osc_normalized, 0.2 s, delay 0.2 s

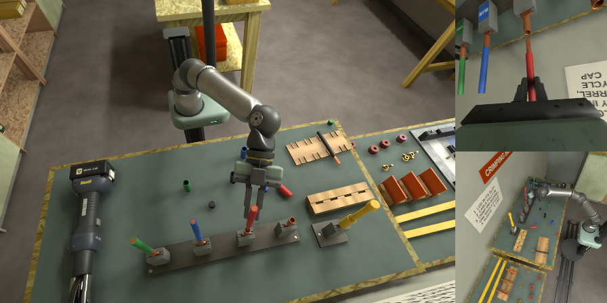R 803 105 1376, 78 -30 -54, 36 93 0, 15. Base. Camera 958 6 1938, -51 12 -85, 21 98 1

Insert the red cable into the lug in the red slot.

[0.003, 0.002, -0.053, 0.000, 0.000, 0.000, 1.00, 0.000, 0.000, 0.000]
